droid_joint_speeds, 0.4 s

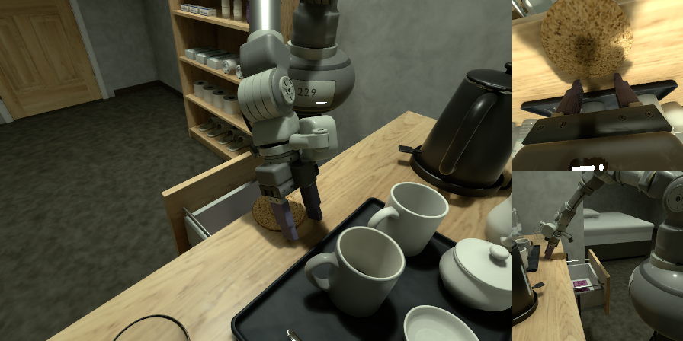R joints 27 69 22 73 8 28 -72, 679 -71 243, 32 32 -89, -71 70 0, 57. Torso joints 155. Camera 1004 -140 602, -79 -3 -61, -5 100 1

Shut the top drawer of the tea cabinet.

[0.25, -0.08, 0.07, 0.27, -0.02, -0.10, -0.16, 0.39, 0.000]
